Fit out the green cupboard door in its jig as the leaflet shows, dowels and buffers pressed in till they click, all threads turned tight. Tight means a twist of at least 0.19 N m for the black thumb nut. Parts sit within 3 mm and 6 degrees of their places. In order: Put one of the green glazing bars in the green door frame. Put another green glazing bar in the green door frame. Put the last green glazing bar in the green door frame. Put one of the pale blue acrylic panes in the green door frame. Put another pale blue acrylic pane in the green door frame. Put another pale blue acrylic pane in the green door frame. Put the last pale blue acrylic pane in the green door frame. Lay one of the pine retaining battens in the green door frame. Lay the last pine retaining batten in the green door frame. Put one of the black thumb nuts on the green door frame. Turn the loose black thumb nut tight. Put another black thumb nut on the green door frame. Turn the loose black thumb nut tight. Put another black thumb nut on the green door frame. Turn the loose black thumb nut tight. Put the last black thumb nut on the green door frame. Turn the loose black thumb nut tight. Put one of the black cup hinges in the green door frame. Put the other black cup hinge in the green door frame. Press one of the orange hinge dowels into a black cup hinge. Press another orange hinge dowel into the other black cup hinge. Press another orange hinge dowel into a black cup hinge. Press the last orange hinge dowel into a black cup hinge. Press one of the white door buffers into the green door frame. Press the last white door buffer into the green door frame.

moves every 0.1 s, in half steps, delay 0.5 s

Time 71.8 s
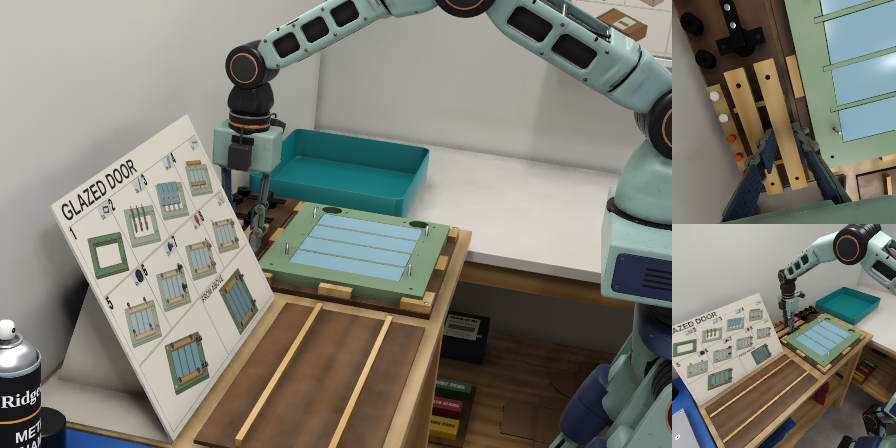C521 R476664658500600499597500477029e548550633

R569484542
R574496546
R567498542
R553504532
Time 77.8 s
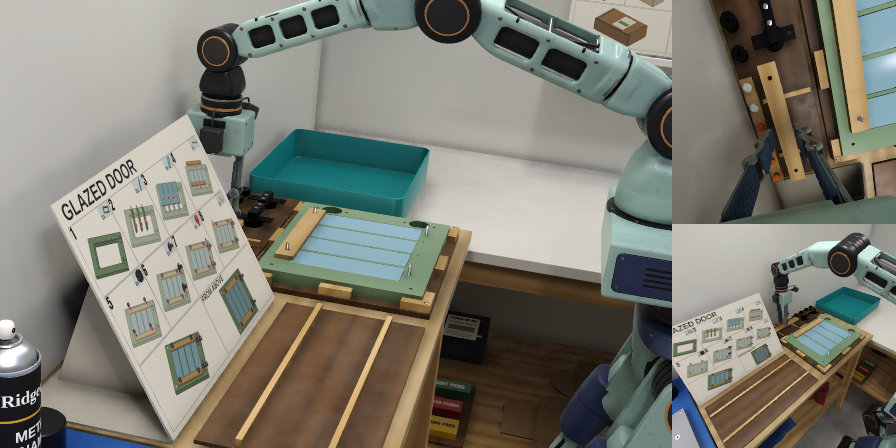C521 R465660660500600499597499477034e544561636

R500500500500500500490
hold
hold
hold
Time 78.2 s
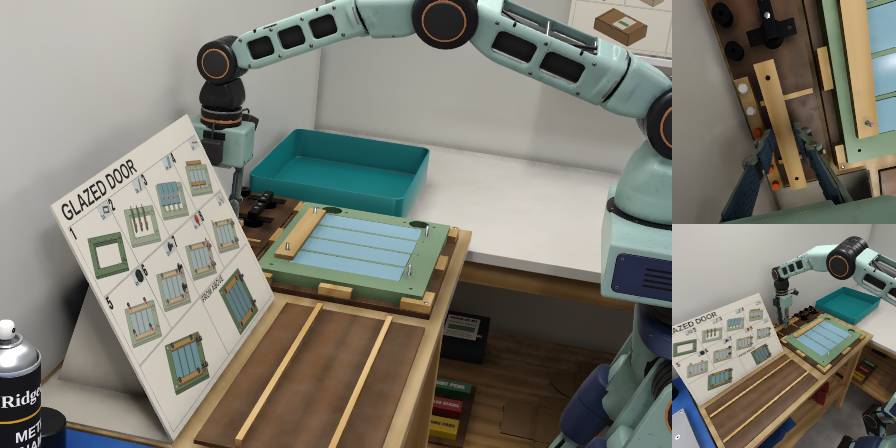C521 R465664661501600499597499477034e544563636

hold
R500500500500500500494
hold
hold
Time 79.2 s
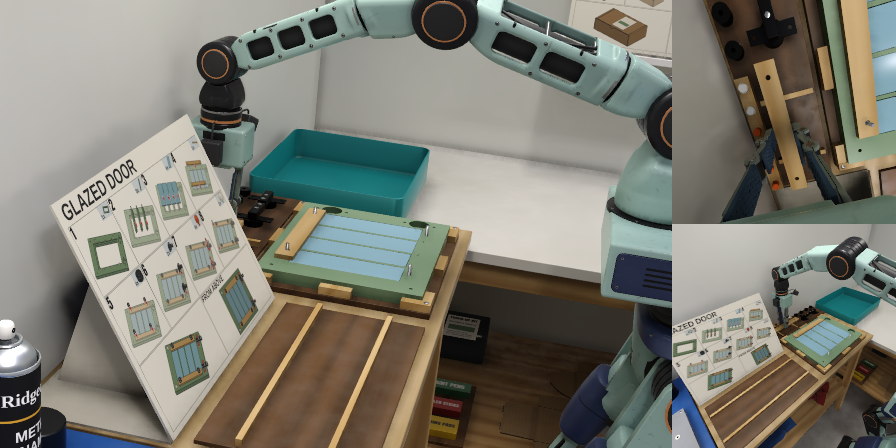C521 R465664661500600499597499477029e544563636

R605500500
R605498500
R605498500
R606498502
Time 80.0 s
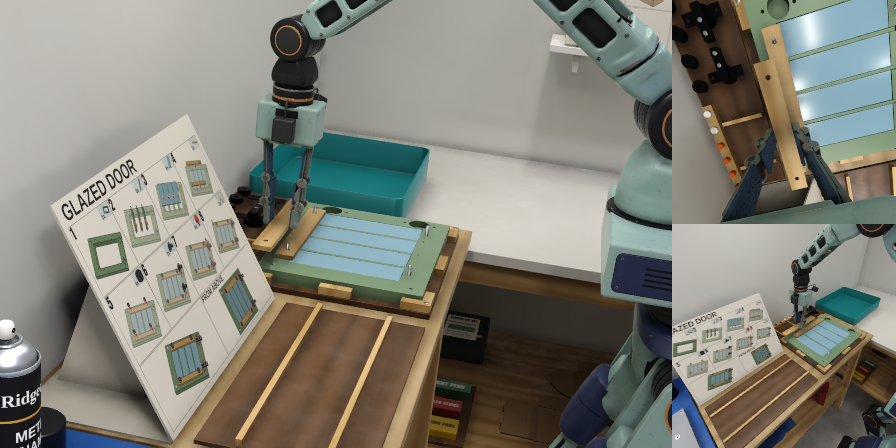C521 R495653661499600500597501477029e561532632

R603498501
R597500501
R577504501
R555508500
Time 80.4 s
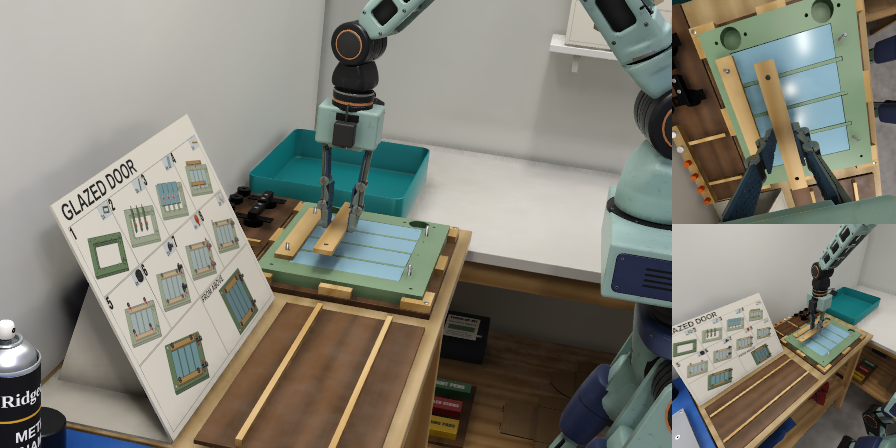C521 R518652661500600500597500477029e573520632

R528508500
R508506501
hold
hold
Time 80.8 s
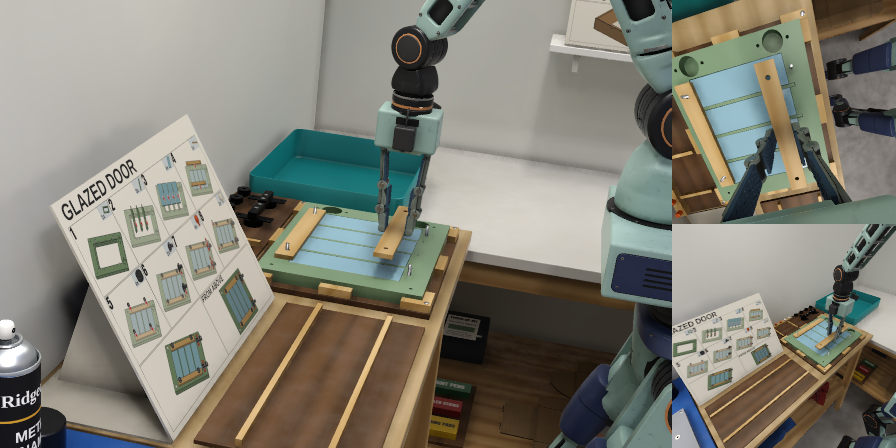C521 R540652661499600500597500477029e586512633

R500500500
hold
hold
hold
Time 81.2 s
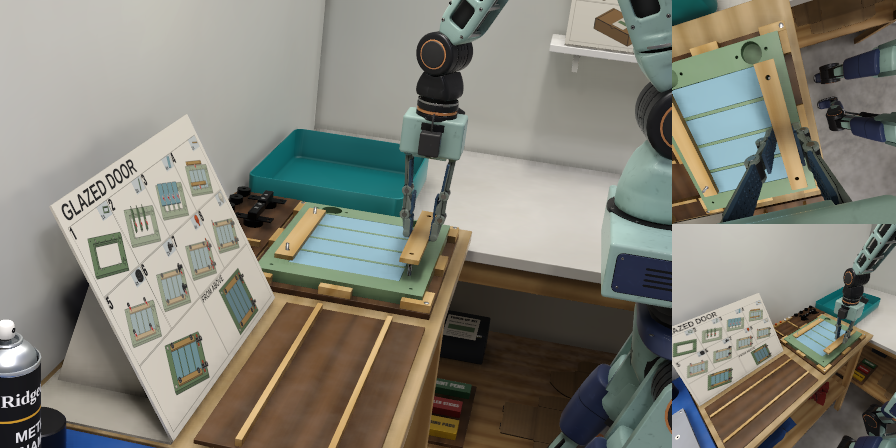C521 R548653661500600499597500477029e589511633

hold
R500504500
R500508500
R500510500
R500510500
R500512500
R500512500
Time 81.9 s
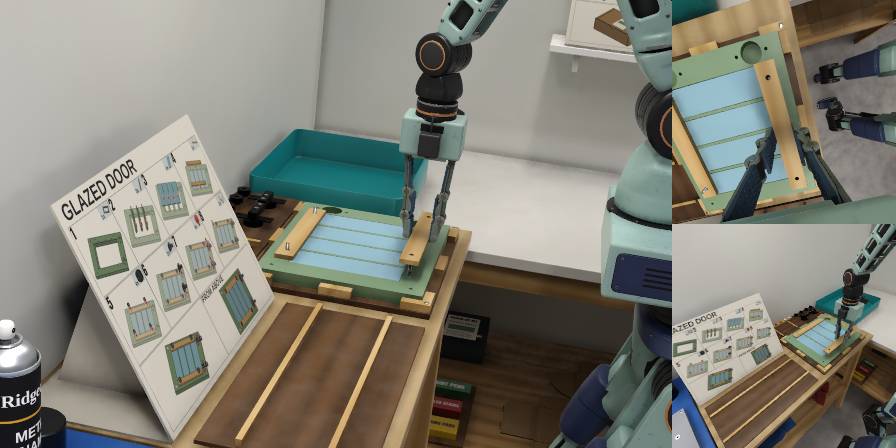C521 R548654661500600499597499477029e588511634

R500510500
R500510500
R502512500
R500512500
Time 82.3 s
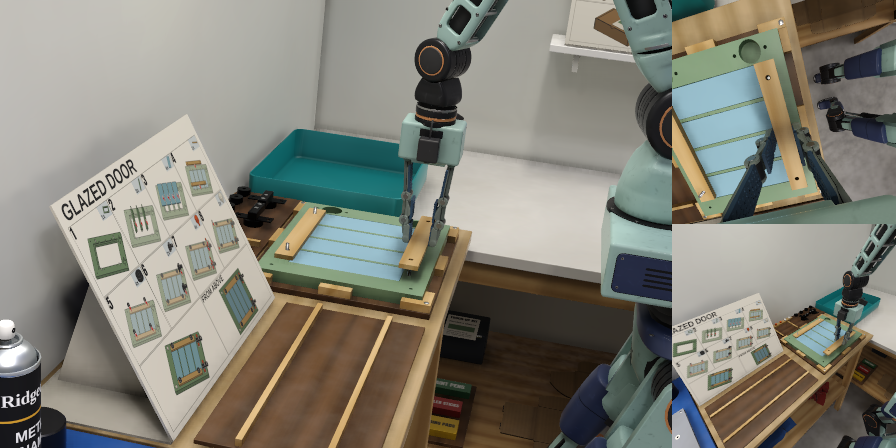C521 R548656661501600499597499477029e587512634

R500510500
R500508500
hold
hold
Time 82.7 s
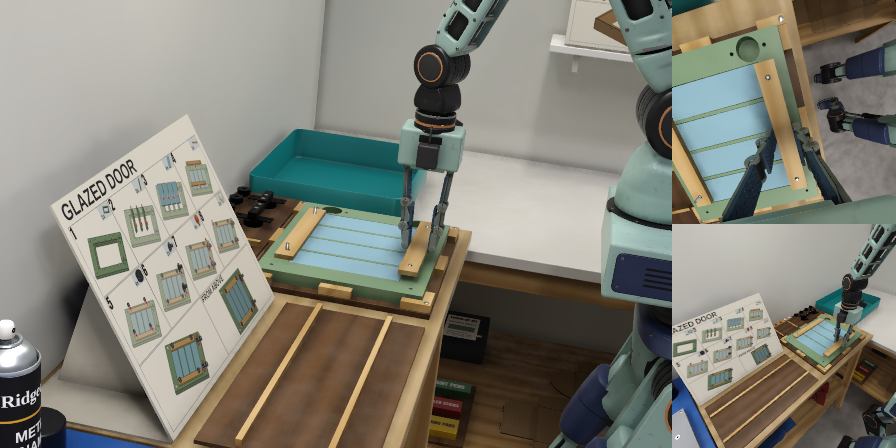C521 R548659661500600499597499477029e585513635

R500502500500500500510
R500502500500500500509
hold
hold
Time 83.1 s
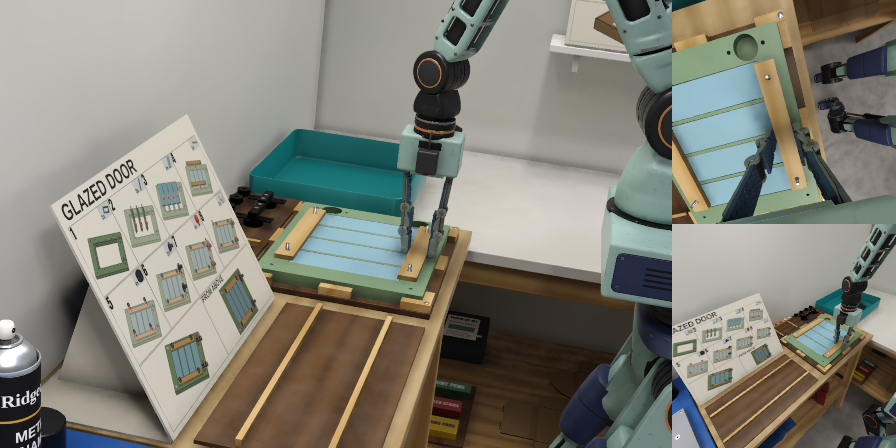C521 R548660661500600499597499477029e583514636

hold
hold
R498480500
R492462503500496500494
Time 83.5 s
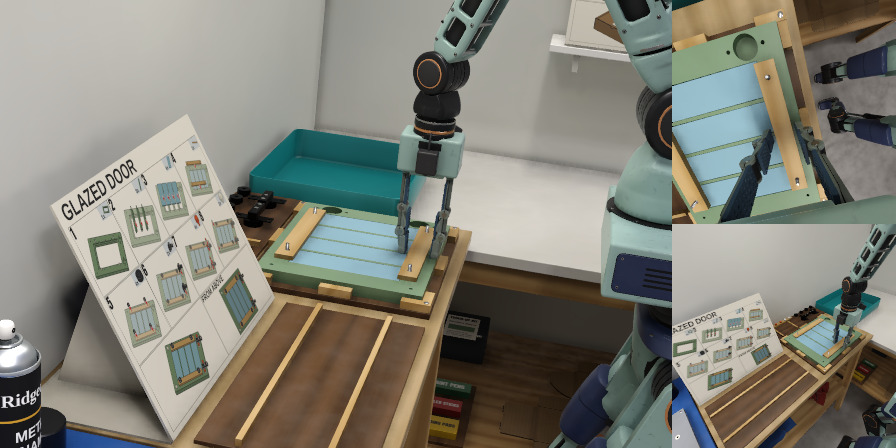C521 R548661661500600499597499477038e583514636

R460464516504478499500
R426478531506460499500
R407490538506450499500
R405496543508448501500
R405498541509446503500
R403500541509446503500
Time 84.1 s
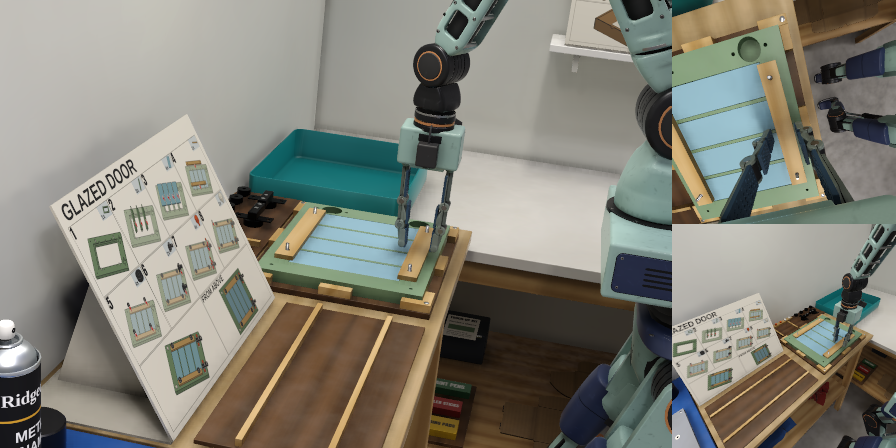C521 R547657661500600499598500478037e586512634

R403500541507448505500
R403500541507448505500
R405500543507448507500
R403500543507446507500
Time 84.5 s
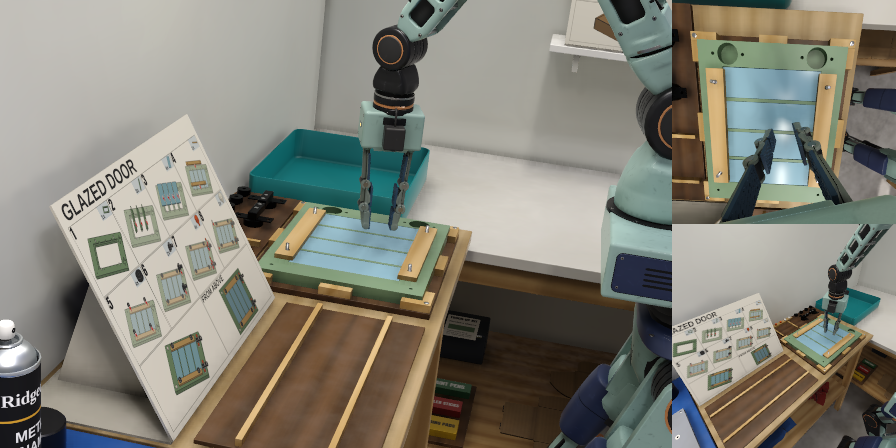C521 R529653669500600504599499513032e578517636

R403500541505446507500
R403500541505448507500
R403500541505448509500
R405502539503448510500
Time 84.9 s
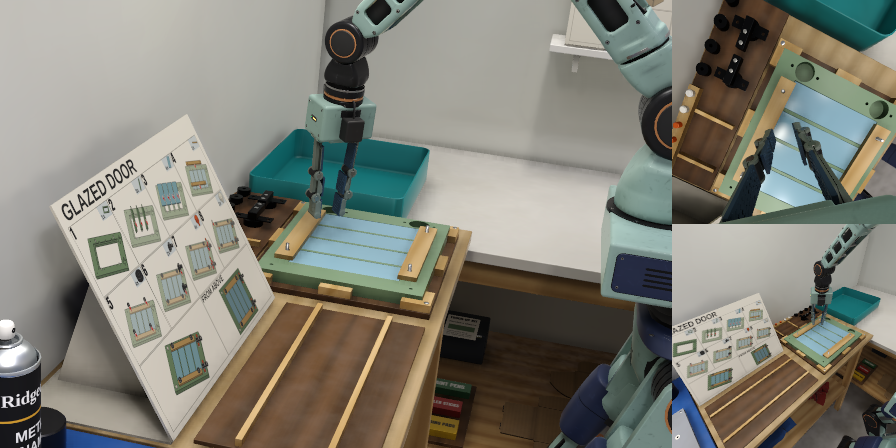C521 R507653678495600508586500552032e569525643

R420510534503454510500
R439522527503462508500
R462530514501478506500
R481536507501492504500
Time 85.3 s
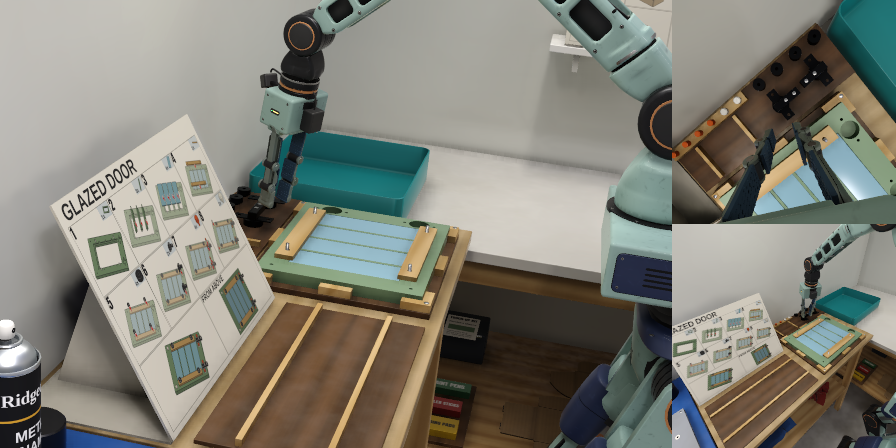C521 R486653688488599509558500582032e562536652

R494526501
R498510500
hold
hold
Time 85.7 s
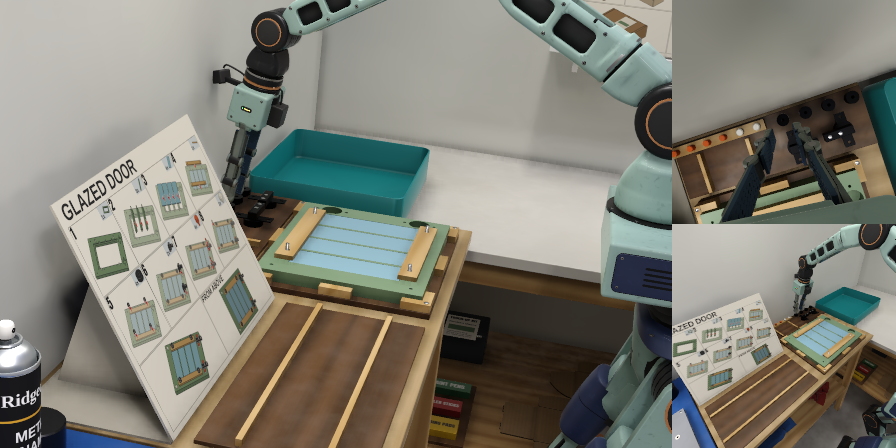C521 R468656695480598505526500597032e556550662

hold
hold
hold
R498510500
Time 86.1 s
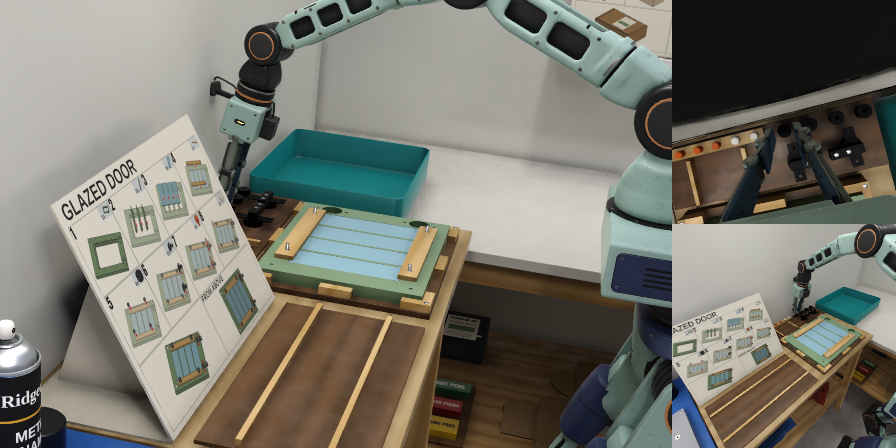C521 R466661696478598504523501597032e555555663

R498520500
R498524500
R500518500
R500512500
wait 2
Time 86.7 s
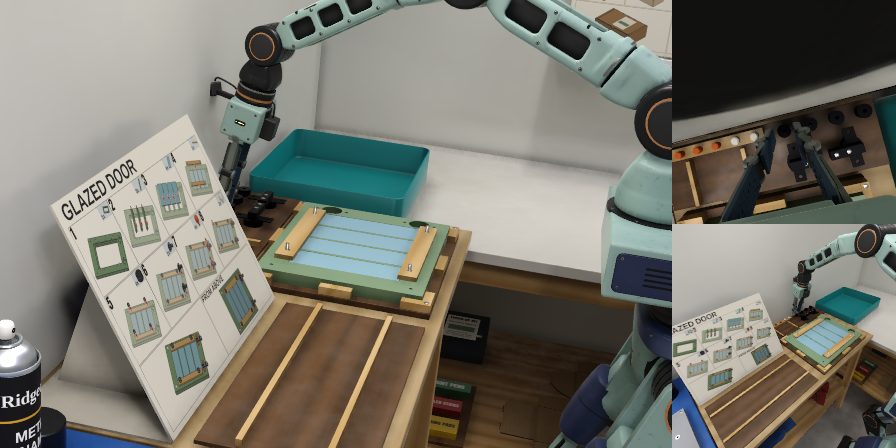C521 R466662696478597505523501597032e555555663

R500500500500500500485
hold
hold
hold
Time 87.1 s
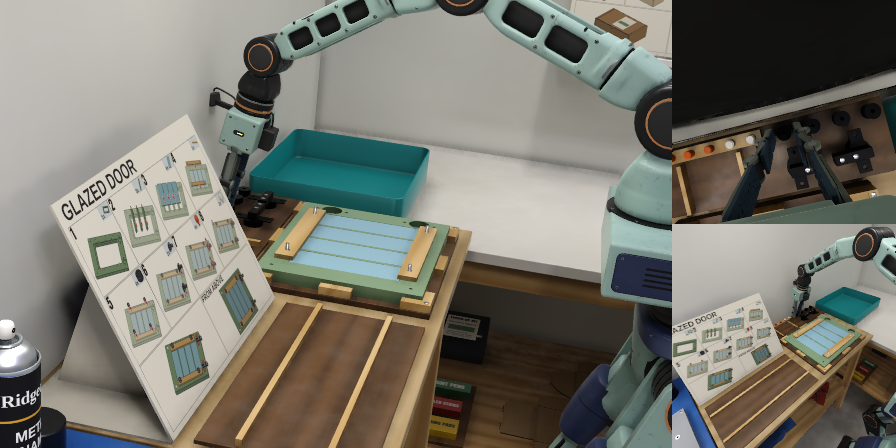C521 R465666696478597504523501597032e554558664

hold
R502500500500500500492
hold
R500500500
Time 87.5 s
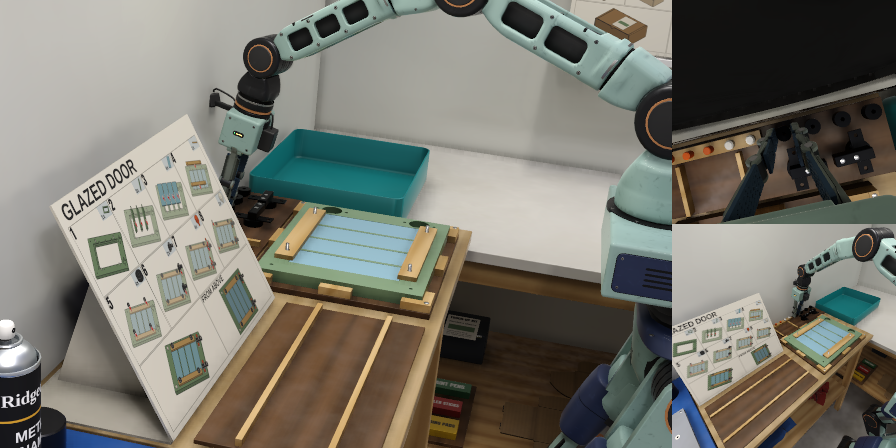C521 R465666696478597505523501597025e554558664

hold
hold
hold
R500480500
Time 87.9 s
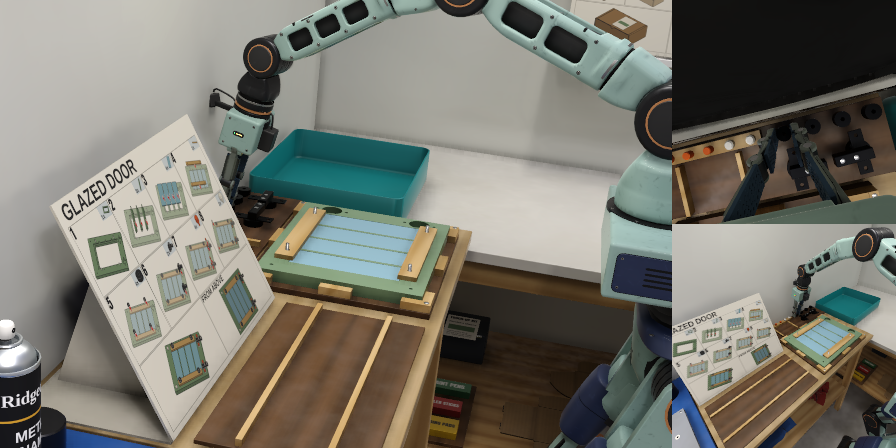C521 R465666696478597505523501597024e554558664

R502458500500498500500
R516440500500484500500
R533438501500466500500
R553458500498442498500
R567484500498424498500
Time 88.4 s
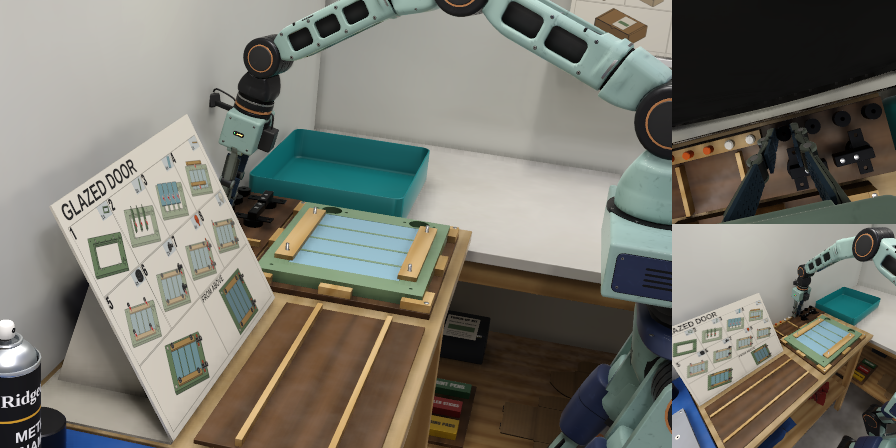C521 R466666696478597504523501597024e554558664

R573498499498416500500
R575498499500414500500
R575500499500414500500
R575500499500416498500
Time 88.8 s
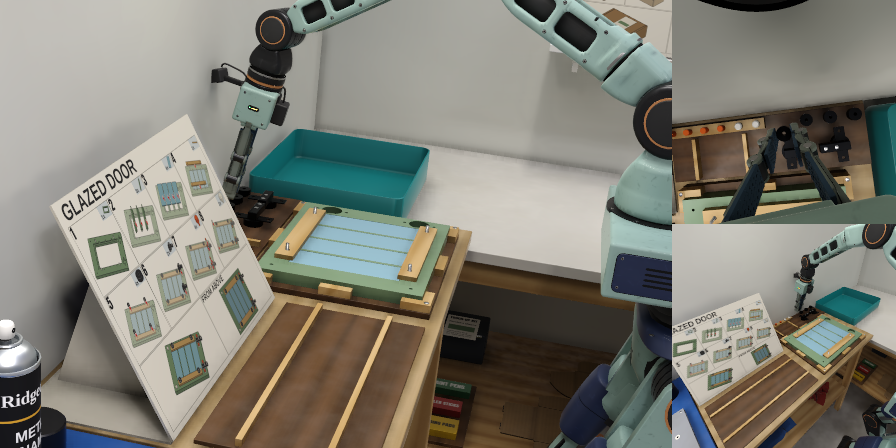C521 R470653696477597501504500600024e559549665

R573498499500418498500
R571498499498420498500
R555504500498436498500
R536510501500458500500
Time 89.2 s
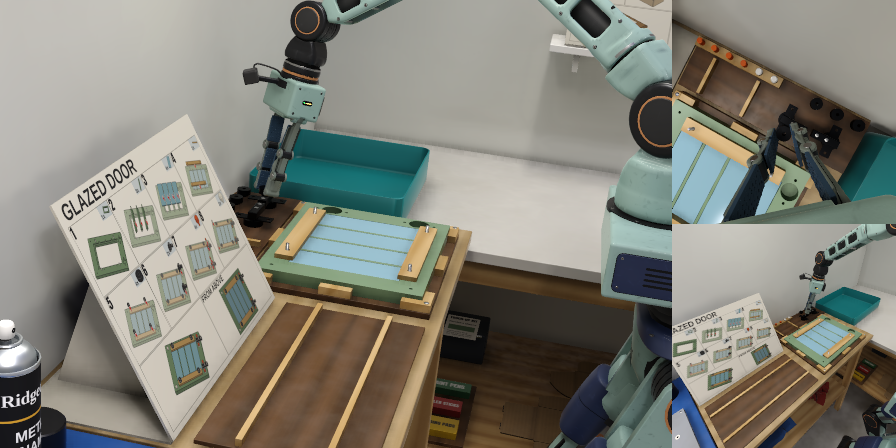C521 R487652696481597487444500583024e571543677

R518510499500478500500
R506506499
hold
hold
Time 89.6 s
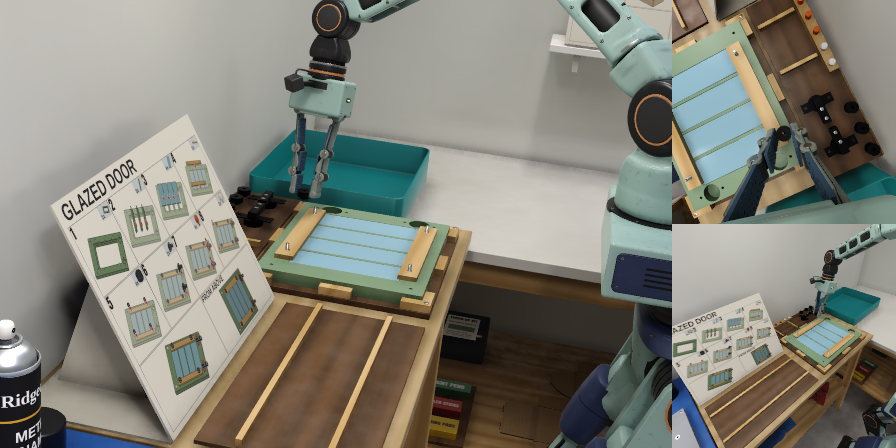C521 R502652696492597478407500536024e580542685

hold
R500502500
hold
hold
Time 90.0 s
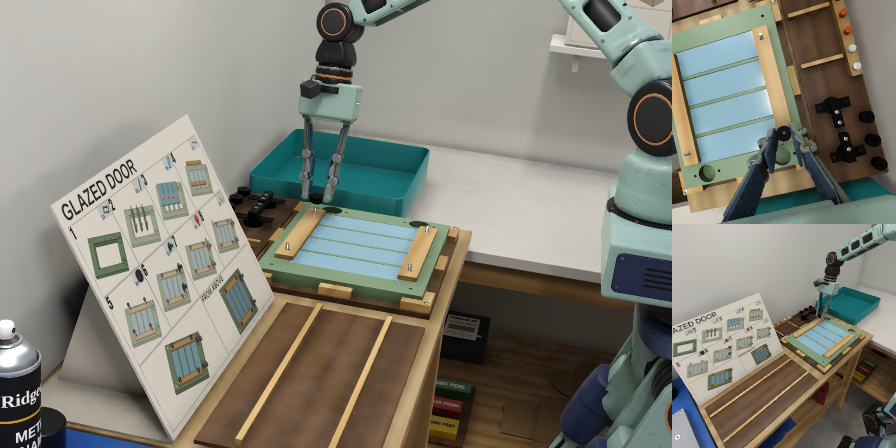C521 R506654696495597477403500522024e582543687

hold
R500506498
R498514498
R498518498
R500516500
hold
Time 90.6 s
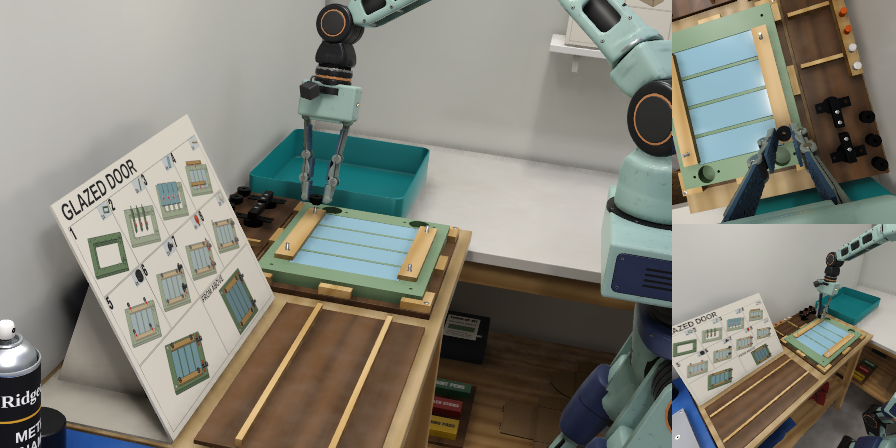C521 R506654696495597477403500523024e582543687

R500504500502500500500
hold
hold
R500504500509464505510
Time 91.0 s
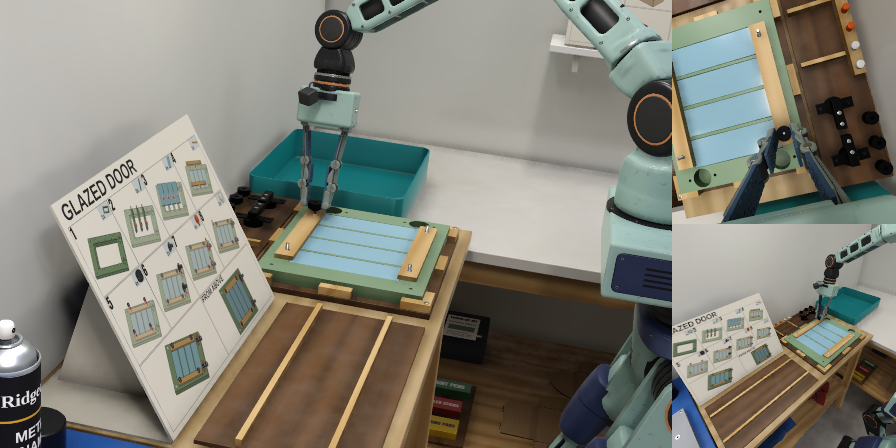C521 R505657695495597477403500523024e581544687

R500504498516428512500e507498503
R499500496518416511500
R502496498518418509500
R500496498517416507500
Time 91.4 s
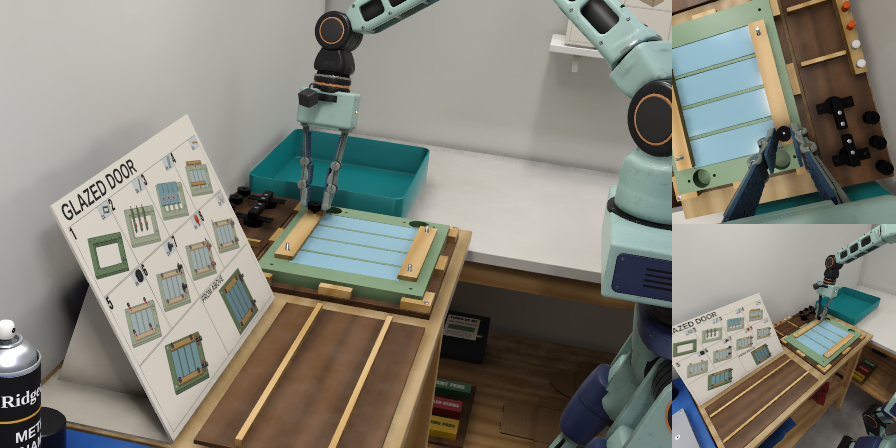C521 R505657695495597477403500523024e581544687

R500498498515414504500
R498498498514416502500
R500500498514424500500
R500498498508452499500
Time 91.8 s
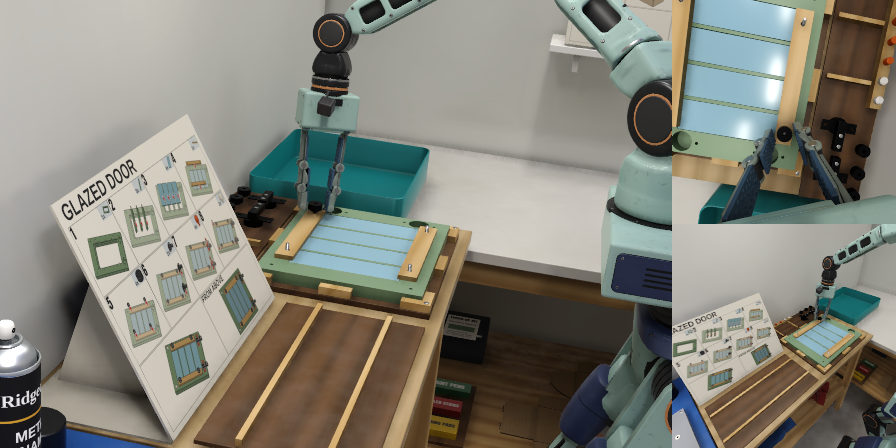C521 R505657695497599486404494472034e581544688

R500500500504482499500
hold
hold
hold
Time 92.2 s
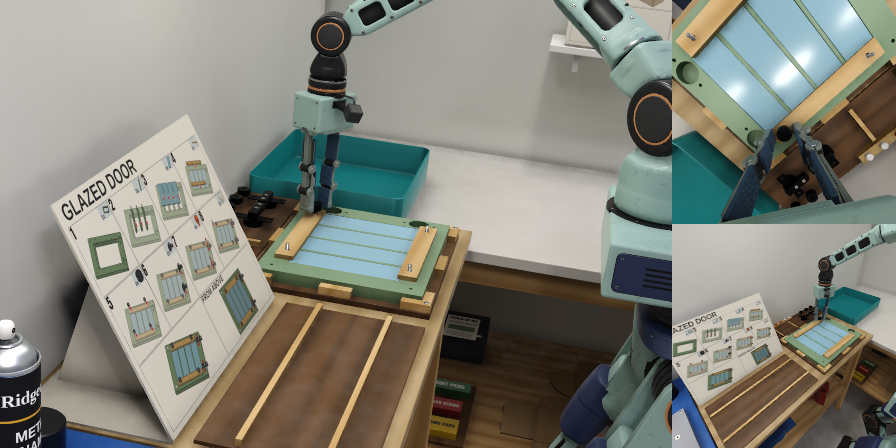C521 R505657695500600497441497420034e581543687

R500500502500550500484
R500500502500600500500
R500500500500616500500
R500498502500618500500
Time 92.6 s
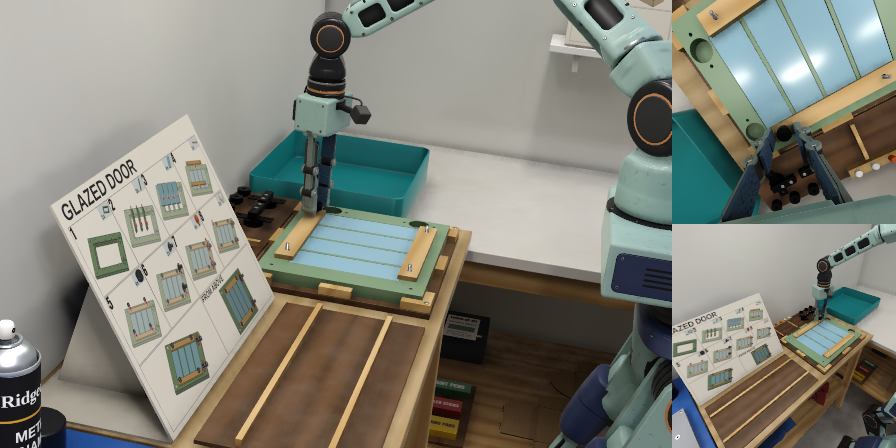C521 R505657694500600500453500412034e581543686

R500498502500618500500
R500498502500618500500
R500498502500618500493
R500498502502616500504
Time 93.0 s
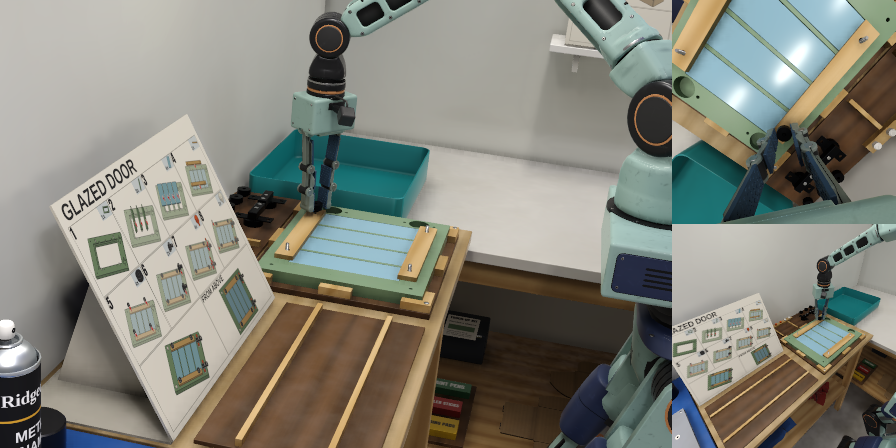C521 R505657694500600500418500443024e580541684

R500498502502616500500
R500498500500616500500
R500498500500616500500
R498498500502616500500e484494472
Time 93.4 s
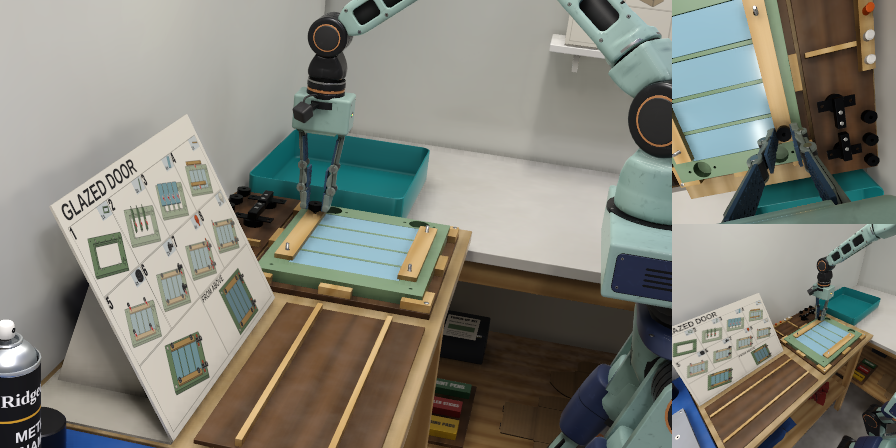C521 R505657694500600499404501530024e576538677

R498498502500618500500
R498496502500618500500
R500496500500618500500
R500496500500618500500
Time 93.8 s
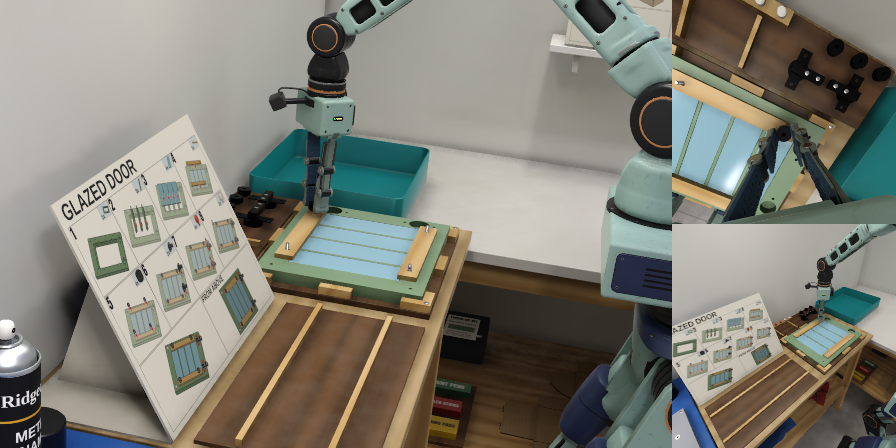C521 R505657695500600499463501593024e572536670

R500496500500616500500
R500496500500618500500
R500496500500616500500
R500496500500616500500
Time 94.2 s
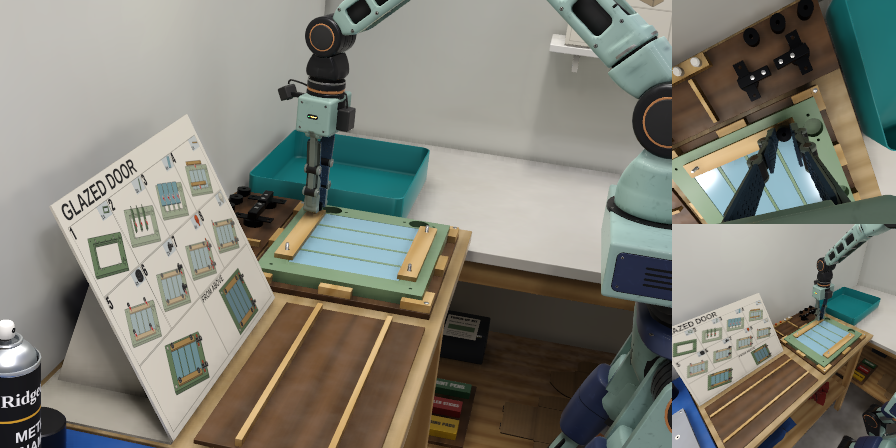C521 R505657695500600499549501587024e568535664

R500496500502616500500
R500496500502616500500
R500496500500616500500
R500496500500616500500
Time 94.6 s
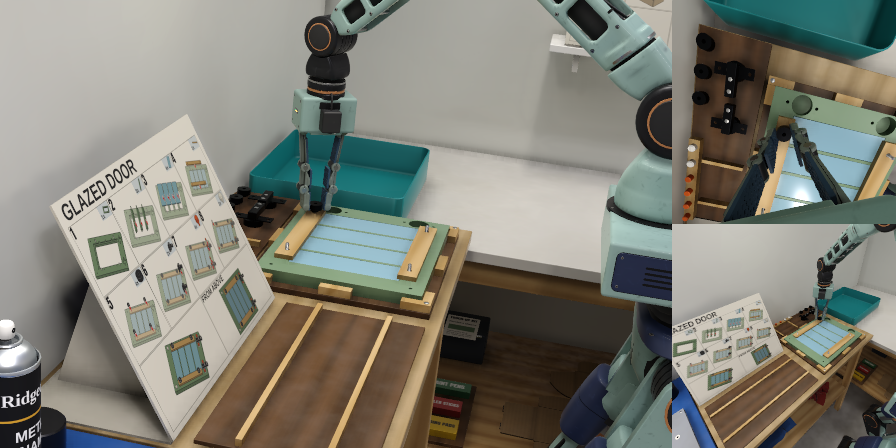C521 R505657695500600499599500516024e564535656

R500496500500618500500
R498496500500600500510
R498496500500518500500
R500498500500428500500
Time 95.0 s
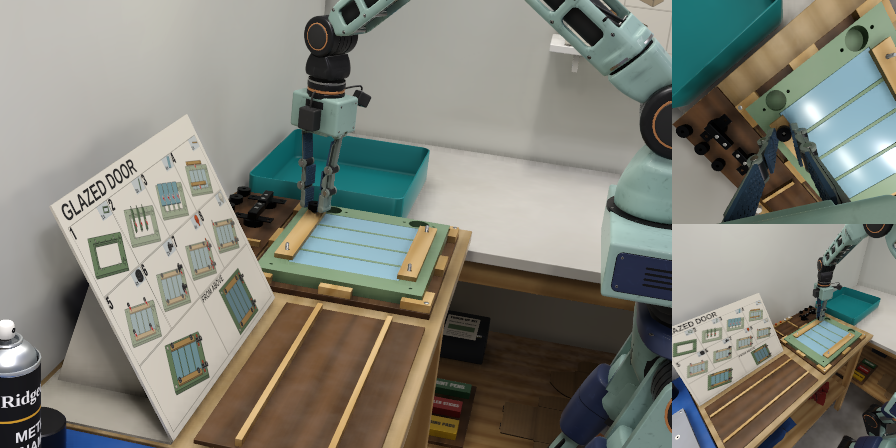C521 R505657695500600499575500433024e560536649

R504502501500390498500
R502502502502384498500
R500500500500382500500
R502500498500384500500
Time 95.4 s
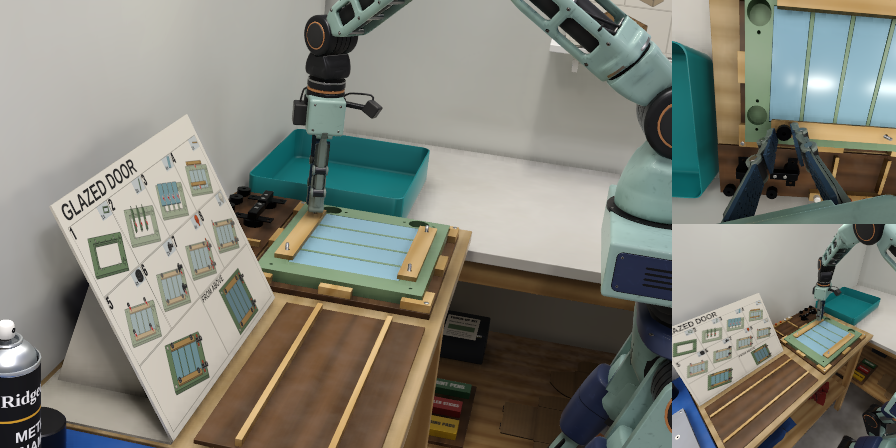C521 R505657695500600500510500400029e557539642

R502500500500384500500
R500500500500384500500
R500500500500386500500
R500502500500384498500
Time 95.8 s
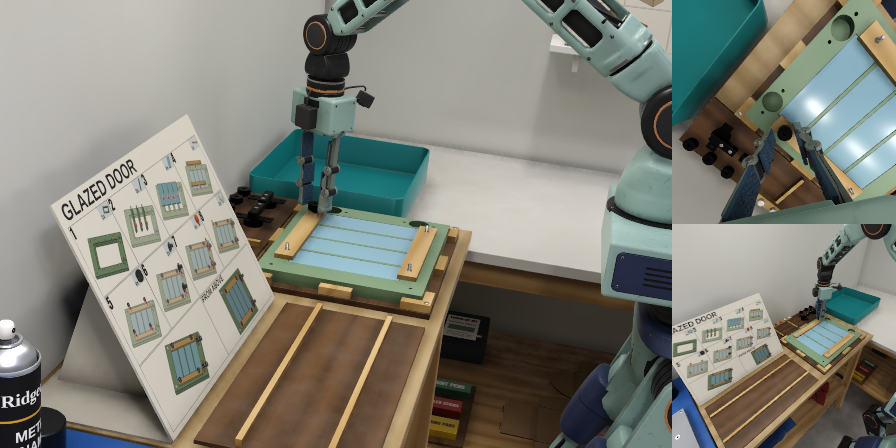C521 R505657695500600500579500439034e559537647

R500502500500384498500
R500500500500384500500
R500500500500382500500
R502500500500384500500
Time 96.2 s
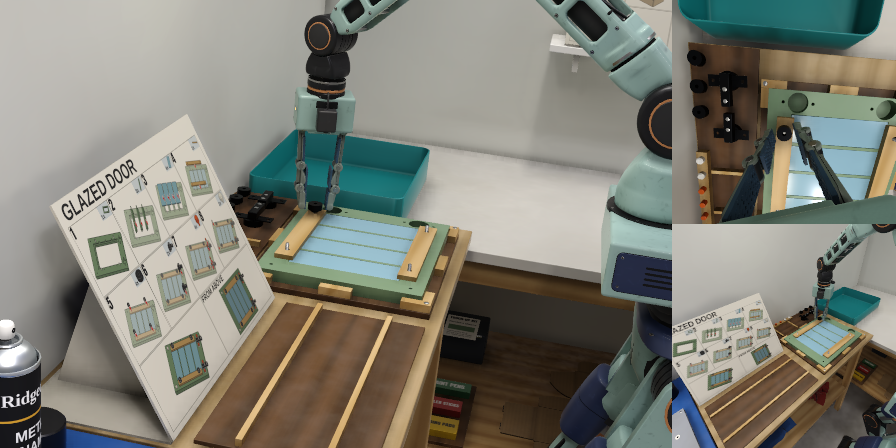C521 R505657695500600500598500522034e564535654

R500502500498384500500
R500500500500384498500
R500500500500384498500
R500500500500384500500
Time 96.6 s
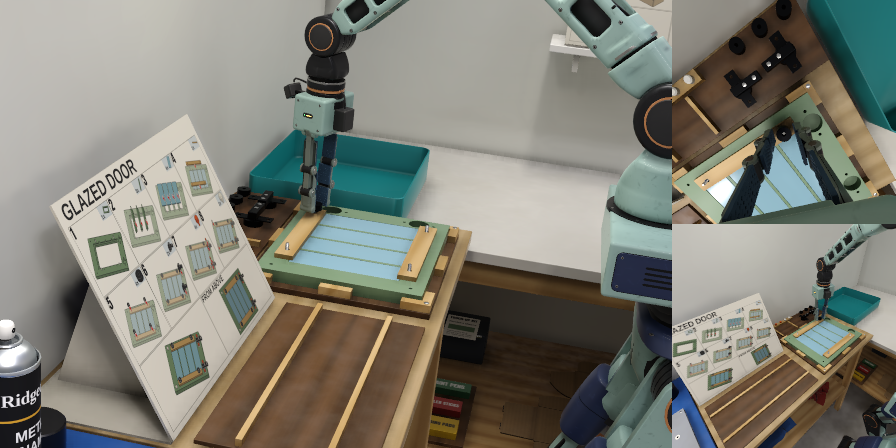C521 R505657695500600500544500590034e567534661

R500500502500384500500
R500500500500384500500
R500502498498384500500
R502502500500382500500e522518539
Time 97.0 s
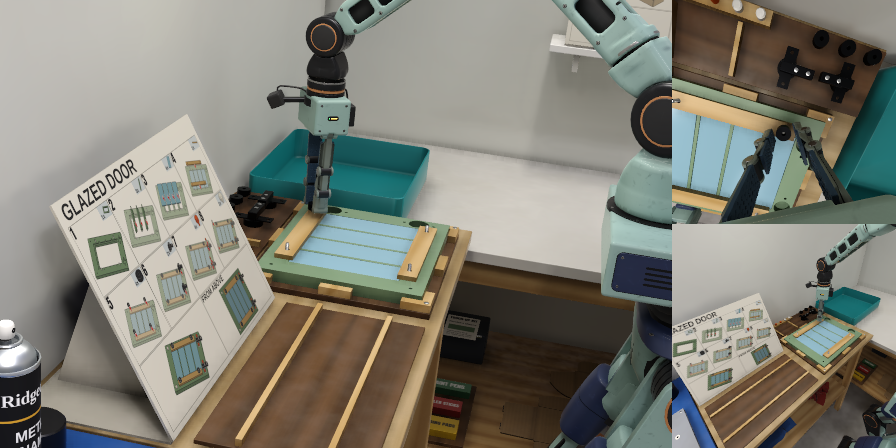C521 R505657695501600500458500591034e571535668

R500500500500382500500
R500500500500386500500
R500500500500386500500
R502502500500392500500
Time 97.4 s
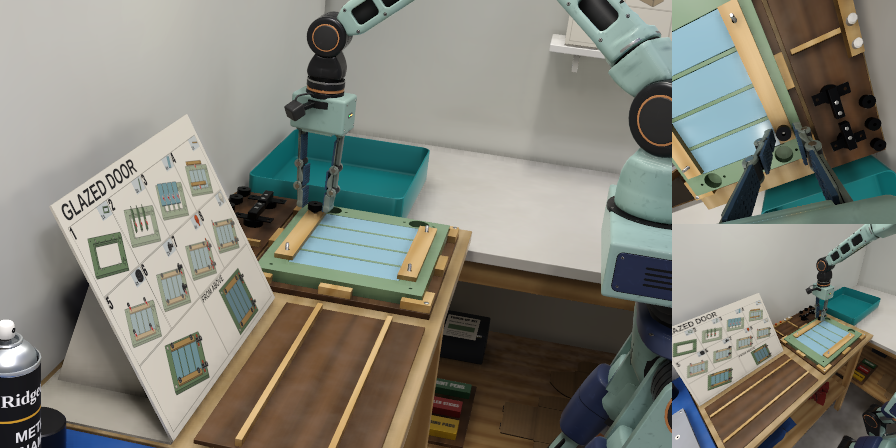C521 R505657695500600500403500525034e575537675

R500500500498432500500
hold
R500500500500496500500
hold
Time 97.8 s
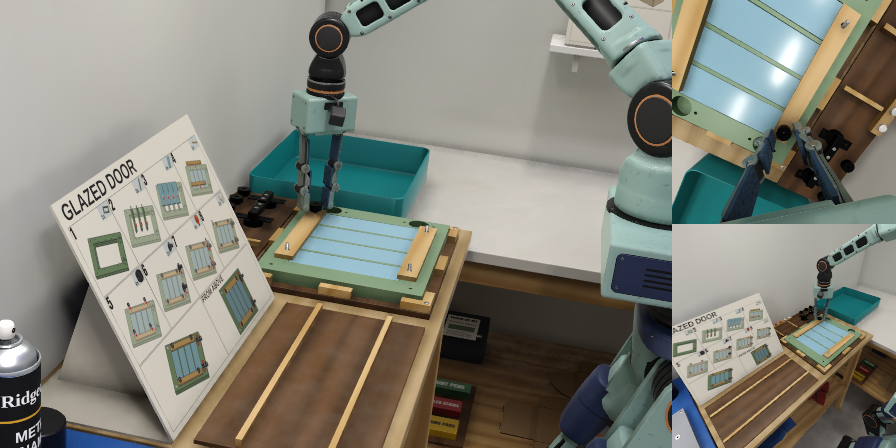C521 R505657695500600500420500441034e579541683

R500500500500508500484
R500500500500550500500
R498500500500596500500
R500500500500614500500
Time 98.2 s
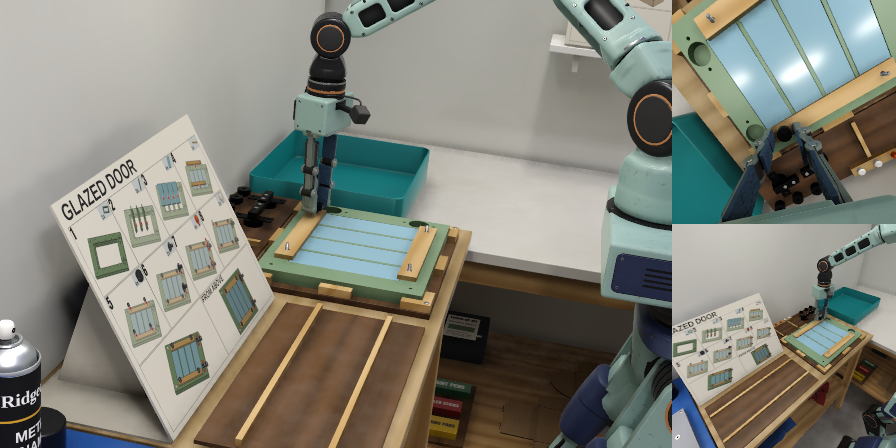C521 R505657695500600499450499413034e581544687

R500500500500616500500
R500498502500616500500
R500498502502616500493
R500498502502618498504
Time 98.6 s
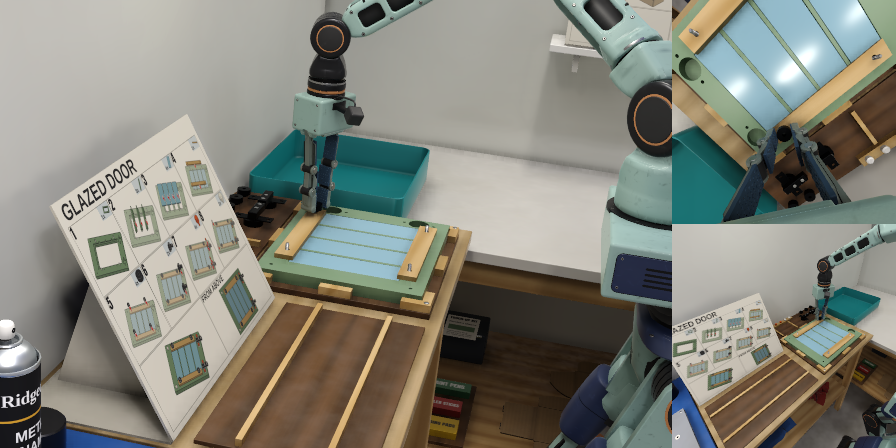C521 R505657695500600499430500429024e581543686

R500498502500618500500
R500498502500616500500
R500498502500616498500
R500498502500616498500
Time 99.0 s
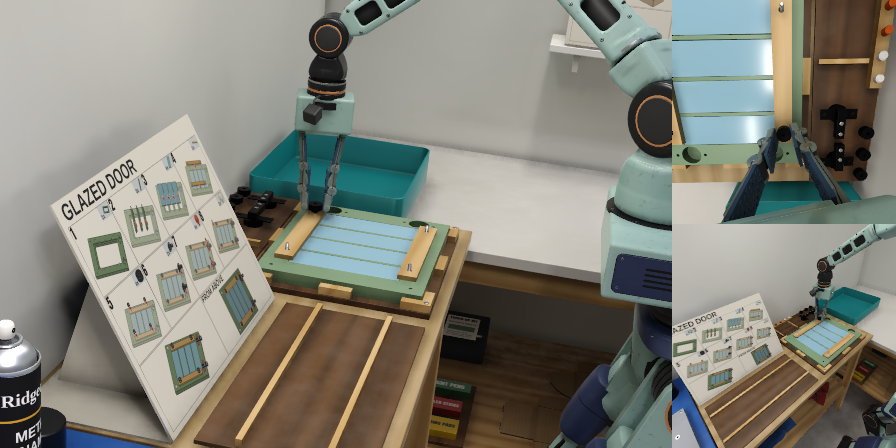C521 R505657694500600499400500510024e577539679

R500498502500616498500
R500498500500616500500
R500498500500616500500
R500498500500616500500
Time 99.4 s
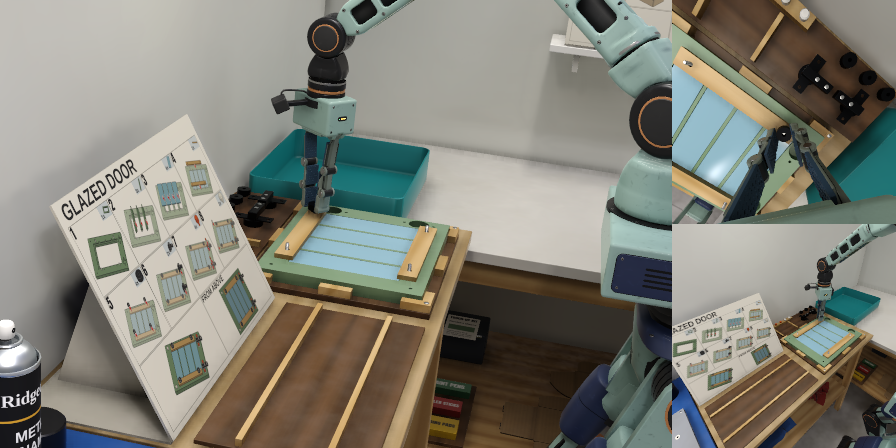C521 R505657695500600499446500584024e573536672

R500498500500616500500
R500496500500616500500
R500496500500616500500
R500496500500616500500
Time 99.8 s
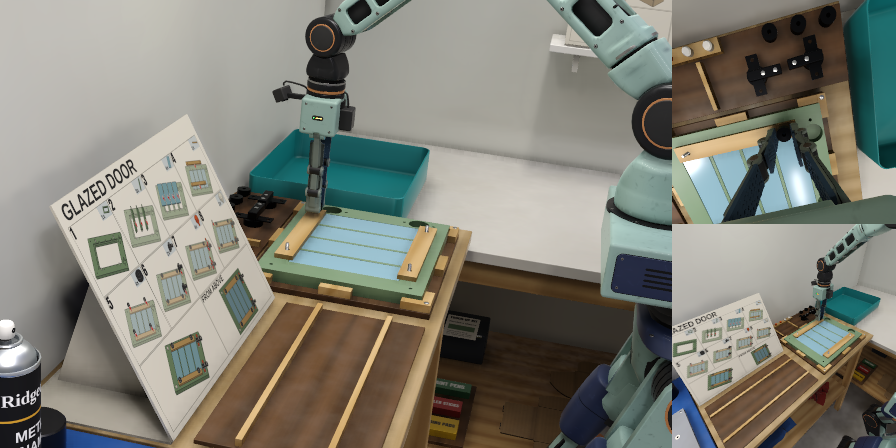C521 R505657695500600499531501595024e569535664

R500496500500618500500e486502474
R500496500500616500500
R500496500500618500500
R500496500500616500500
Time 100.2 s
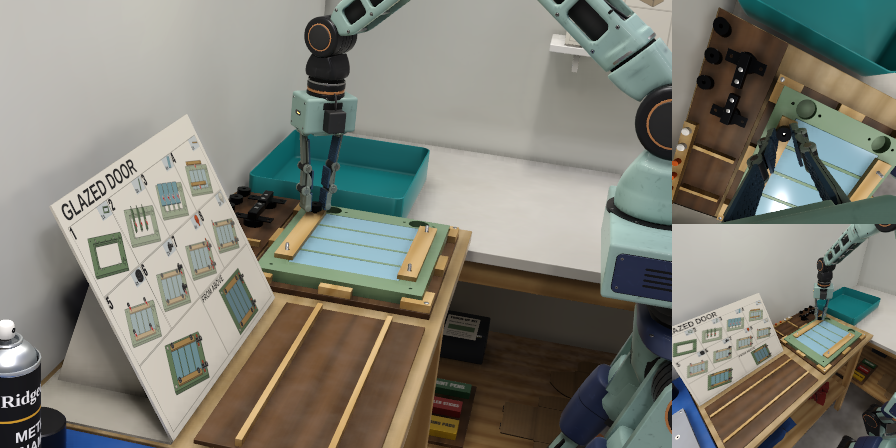C521 R505658695500600499594500535024e565535657

R498496500500616500500
R498496500500616500500
R498496500500600500510
R498496500502518500500
